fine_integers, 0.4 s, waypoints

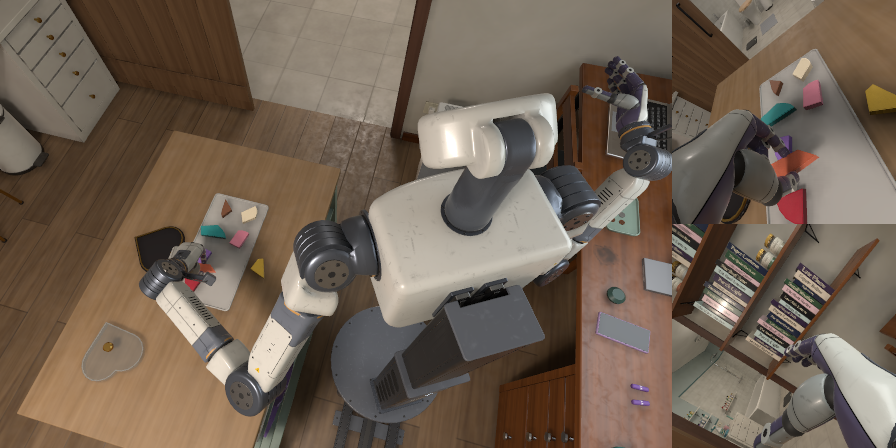R 347 -491 468, 87 48 9, 48 -88 3, 96, tips 15 -12 123, 21 106 124, 4 106 125, -13 107 122, -28 104 102. L 298 529 58, 0 -1 -100, -94 33 0, 10, tips 15 -30 124, 16 -64 125, 6 -45 62, -10 -43 56, -22 -42 51. Base. Camera -196 283 1164, 43 -12 -90, -26 -97 1
34686,-49118,46758,-18490,-5054,-20353,9600,1494,-1201,12307,2112,10563,12425,394,10632,12533,-1255,10667,12163,-2809,10437,10222,29814,52882,5777,18170,-25620,98,951,1526,-2990,12379,1562,-6383,12494,638,-4499,6236,-999,-4257,5585,-2195,-4204,5116,0,0,0

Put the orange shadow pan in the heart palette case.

34703,-49150,46713,-18485,-5057,-20352,9600,1492,-1200,12307,2112,10562,12425,393,10631,12533,-1256,10666,12164,-2809,10436,10223,31804,56493,5777,24506,-19712,94,0,1620,-4048,12088,1652,-5473,12241,638,-4506,6229,-1009,-4287,5563,-2124,-4117,5090,-8,1,0
